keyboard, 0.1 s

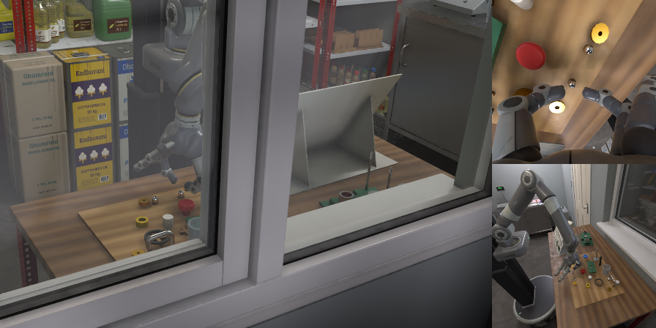R -121 779 1504, -8 99 6, -81 -10 58, 28, tips 0 -27 158, 30 122 159, 0 25 160, -30 122 159. Base. Camera 1641, 2 43 90, 100 -6 0

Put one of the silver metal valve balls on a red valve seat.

> f7 x1
